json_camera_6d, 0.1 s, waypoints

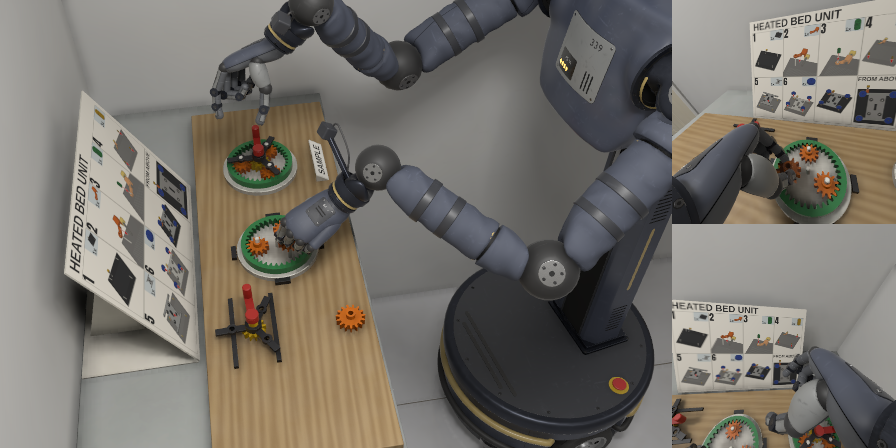R -164 -187 1318, -10 93 34, -97 -17 17, 38, tips 15 10 124, 15 82 126, 6 44 74, -10 40 66, -21 39 59. L -80 19 1360, -31 36 88, 74 -49 46, 3, tips 16 -36 124, 15 -62 126, 7 -45 63, -10 -43 56, -22 -42 51. Camera 1096, -1 -68 -73
{"right": {"position": [-0.164, -0.187, 1.318], "rotation": [-0.217, 0.314, -0.925, -0.971, -0.168, 0.171], "gripper": 0.038, "thumb": [0.015, 0.010, 0.124], "index": [0.015, 0.082, 0.126], "middle": [0.006, 0.044, 0.074], "ring": [-0.010, 0.040, 0.066], "little": [-0.021, 0.039, 0.059]}, "left": {"position": [-0.080, 0.019, 1.360], "rotation": [-0.593, -0.797, 0.114, 0.744, -0.488, 0.457], "gripper": 0.003, "thumb": [0.016, -0.036, 0.124], "index": [0.015, -0.062, 0.126], "middle": [0.007, -0.045, 0.063], "ring": [-0.010, -0.043, 0.056], "little": [-0.022, -0.042, 0.051]}}

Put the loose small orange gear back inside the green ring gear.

{"right": {"position": [-0.164, -0.187, 1.318], "rotation": [-0.212, 0.308, -0.927, -0.972, -0.168, 0.167], "gripper": 0.037, "thumb": [0.015, 0.011, 0.124], "index": [0.015, 0.082, 0.126], "middle": [0.006, 0.044, 0.074], "ring": [-0.010, 0.040, 0.066], "little": [-0.021, 0.039, 0.059]}, "left": {"position": [-0.079, 0.025, 1.366], "rotation": [-0.572, -0.814, 0.104, 0.749, -0.467, 0.470], "gripper": 0.000, "thumb": [0.016, -0.048, 0.120], "index": [0.017, -0.049, 0.121], "middle": [0.007, -0.045, 0.063], "ring": [-0.010, -0.042, 0.057], "little": [-0.021, -0.040, 0.052]}}
